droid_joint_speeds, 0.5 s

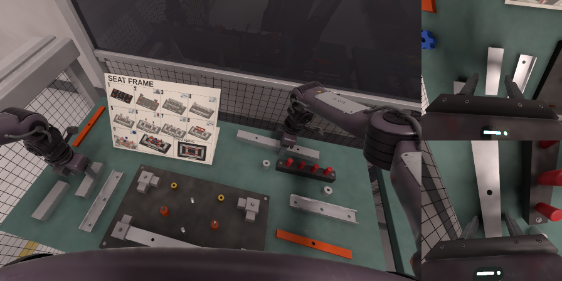R joints 71 22 -107 38 -61 7 37, 595 -270 -1, 0 0 -100, -96 28 0, 59. L joints 87 71 -123 86 -54 1 -84, 417 470 43, 0 0 -100, -15 -99 0, 60. Torso joints 883. Base. Head 3 56. Camera 128 5 712, 56 2 -83, 4 -100 0

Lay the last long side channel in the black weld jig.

[0.00, 0.00, 0.00, 0.01, 0.00, -0.01, 0.00, 1.00, 0.00, 0.00, 0.00, 0.00, 0.00, 0.00, 0.00, 0.46, 0.000, 0.000, 0.000, 0.000, 0.00, 0.00]
